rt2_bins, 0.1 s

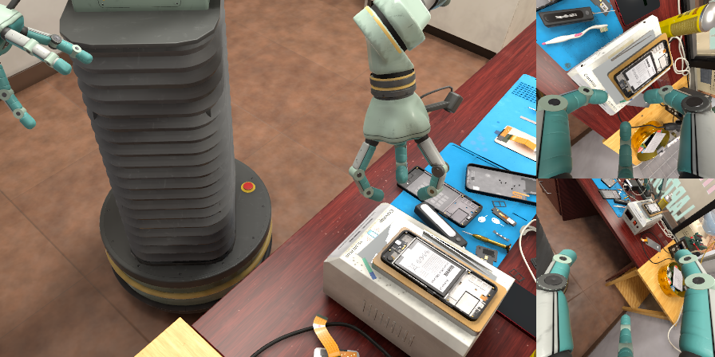R 418 -78 312, 28 73 -62, 96 -27 11, 142, tips 0 -82 147, 71 41 147, -71 41 147. L 589 439 230, 38 16 -91, 62 68 38, 56, tips 0 36 138, 31 -18 137, -31 -18 138. Camera 1109 226 822, -68 2 -73, 3 100 0

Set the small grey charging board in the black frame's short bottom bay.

0 128 128 128 128 128 128 0 128 128 128 128 128 128 128 128 128 127 127 128 128 128 128 145 128 129 129 128 128 128 128 128 128
